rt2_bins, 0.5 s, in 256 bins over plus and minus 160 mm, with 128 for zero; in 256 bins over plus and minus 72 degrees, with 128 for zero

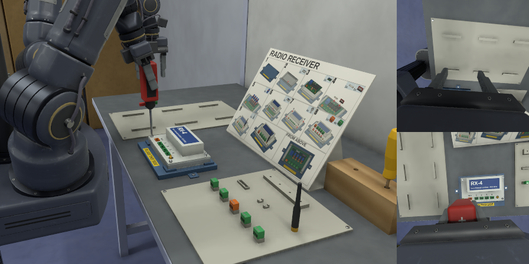R 337 119 189, 31 0 -95, 2 -100 1, 42. L 393 327 166, 0 0 -100, 100 -1 0, 72. Base. Camera 82 -869 443, 35 86 -37, 93 -37 0

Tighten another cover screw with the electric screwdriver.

0 128 128 134 128 128 132 181 128 128 128 128 128 128 88 128 128 128
